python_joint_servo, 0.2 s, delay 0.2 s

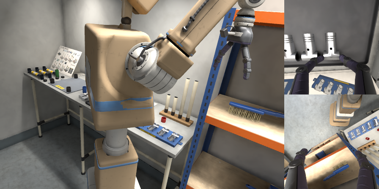R joints 149 12 -121 85 -85 58 60, 364 -187 532, 0 0 -100, 0 100 0, 126, tips 0 -74 146, 0 74 147. L joints 41 85 -108 69 -24 16 28, 120 670 35, -1 -1 -100, -55 84 0, 40, tips 0 29 146, 0 -28 146. Torso joints 688. Base. Camera -172 -676 670, 35 85 -39, 94 -34 10
right.servo_j([2.597, 0.204, -2.109, 1.487, -1.481, 1.004, 1.040])
right.gripper.move(0.126)
right.move_thumb(0.000, -0.074, 0.146)
right.move_index(0.000, 0.074, 0.147)
left.servo_j([0.716, 1.489, -1.879, 1.210, -0.427, 0.273, 0.485])
left.gripper.move(0.040)
left.move_thumb(0.000, 0.029, 0.146)
left.move_index(0.000, -0.028, 0.146)
torso.move(0.688)
base.move(0.000, 0.000, 0.000)

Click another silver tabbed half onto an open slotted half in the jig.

right.servo_j([2.597, 0.203, -2.110, 1.486, -1.481, 1.005, 1.040])
left.servo_j([0.714, 1.487, -1.880, 1.208, -0.424, 0.272, 0.486])
left.gripper.move(0.026)
left.move_thumb(0.000, 0.023, 0.144)
left.move_index(0.000, -0.019, 0.144)
